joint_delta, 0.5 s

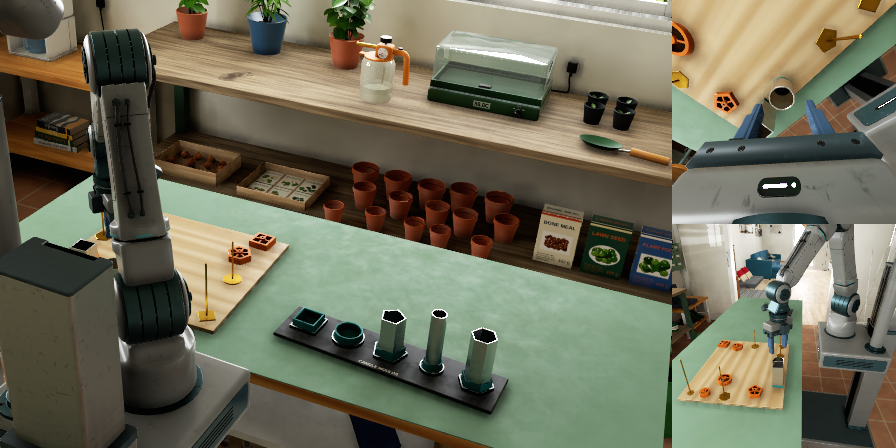R joints -47 18 -3 122 2 41 81, 350 286 138, -1 0 -100, -61 -79 0, 60. Torso joints 522. Base. Camera -868 -679 1047, 81 32 -49, 40 -91 6

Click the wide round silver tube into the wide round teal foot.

R495541502506504454499500 B500500500
